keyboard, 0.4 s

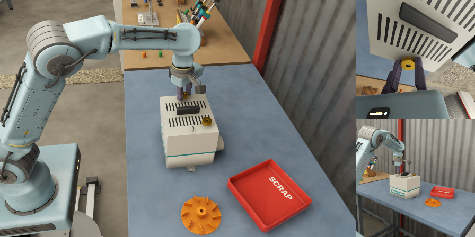R 27 551 700, 0 100 0, -69 0 -72, 28. Base. Camera 715, 2 68 73, 100 -3 0

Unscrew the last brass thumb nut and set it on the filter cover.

> d4 s3 q22 z15
